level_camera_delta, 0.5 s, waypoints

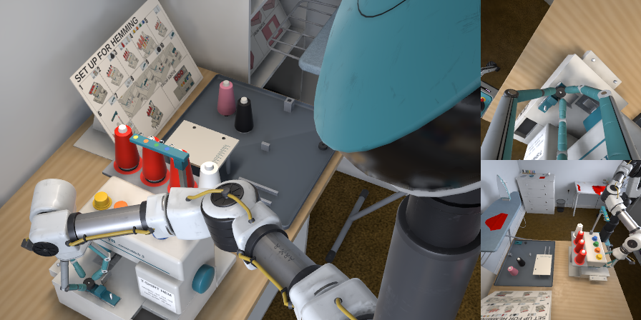R -337 1351 927, 5 99 9, 35 -11 93, 22, tips 0 -19 197, 16 7 198, -11 11 198. Base. Camera 2243, 0 72 69, 100 0 0

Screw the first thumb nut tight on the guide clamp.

R500497501498472497502t500498503i500502501m495498500 B500500500
